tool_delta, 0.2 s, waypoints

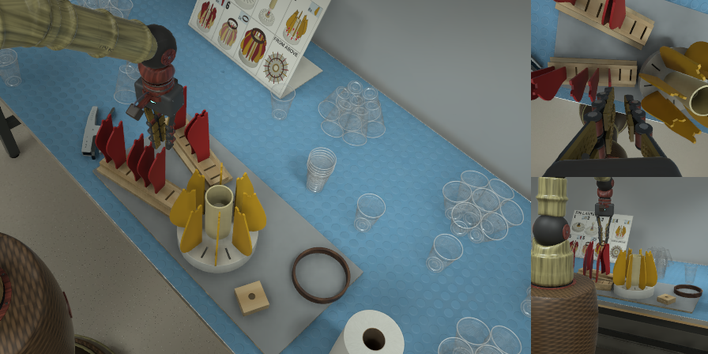R -142 999 804, 1 100 0, 88 -1 -47, 14. Base. Camera 2096, 8 81 58, 100 -9 0

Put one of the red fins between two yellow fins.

R493479514501500509500 B500500500
